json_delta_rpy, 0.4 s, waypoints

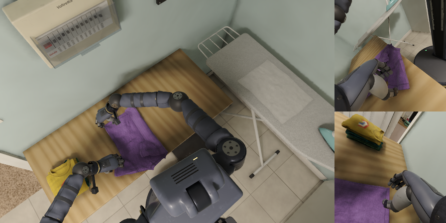R 612 72 69, -9 -2 -100, 40 91 -5, 42, tips 15 18 124, 21 75 125, 4 75 126, -12 76 122, -28 77 109. L 381 170 69, -1 -5 -100, 21 98 -6, 42, tips 15 -18 125, 21 -75 125, 4 -76 125, -13 -76 122, -28 -78 109. Base. Camera 80 71 1266, 30 -24 -92, -62 -79 0

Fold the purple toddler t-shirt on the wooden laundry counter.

{"right": {"position": {"x": 8.2, "y": 28.4, "z": -42.8}, "rotation": {"roll": -1.5, "pitch": -3.7, "yaw": 13.7}, "thumb": {"thumb_x": -0.2, "thumb_y": 0.4, "thumb_z": 0.2}, "index": {"index_x": -0.2, "index_y": -0.2, "index_z": -0.1}, "middle": {"middle_x": 0.0, "middle_y": 0.2, "middle_z": 0.0}, "ring": {"ring_x": 0.0, "ring_y": 0.1, "ring_z": 0.0}, "little": {"little_x": -0.7, "little_y": 0.0, "little_z": -0.4}}, "left": {"position": {"x": 1.0, "y": 18.3, "z": -41.7}, "rotation": {"roll": 0.5, "pitch": -0.2, "yaw": -7.5}, "thumb": {"thumb_x": -0.2, "thumb_y": 0.3, "thumb_z": -0.7}, "index": {"index_x": -0.1, "index_y": 0.6, "index_z": 0.0}, "middle": {"middle_x": 0.0, "middle_y": -0.1, "middle_z": 0.0}, "ring": {"ring_x": -0.2, "ring_y": 0.5, "ring_z": -0.5}}, "base": {"forward": 0.1, "left": 0.0, "turn_left": 0.0}}
